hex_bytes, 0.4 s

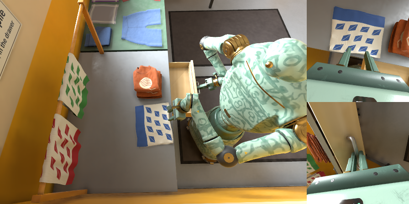R 335 1176 650, -82 57 -1, 57 82 1, 10. L 88 955 347, -43 90 -2, -3 1 100, 40. Base. Camera 1896, -1 91 41, 100 1 0

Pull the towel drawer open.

805848799800800800F46800800800800800800A1E800800800
